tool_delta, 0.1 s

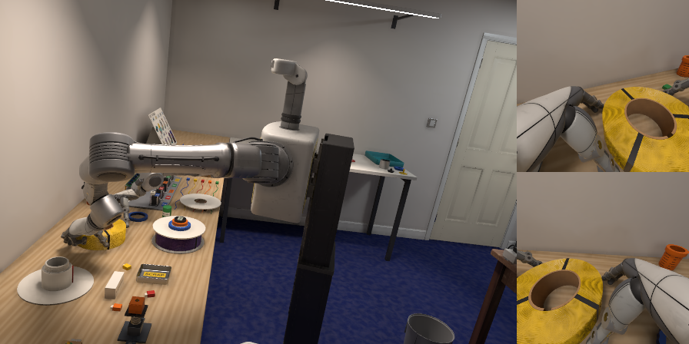R -481 680 1399, -6 87 -49, -97 6 22, 104, tips 9 -10 133, 26 112 135, 7 113 135, -11 43 72. L -498 680 1225, 3 87 50, 100 -6 3, 104, tips 9 10 133, 26 -112 135, 7 -113 135, -11 -44 71. Base. Camera 1513, 4 27 96, 99 -14 0

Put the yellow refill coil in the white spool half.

R513498508500500500500t500500500r500500500 L513502508500500500500t500500500i500500500m500500500r500500499 B500500500
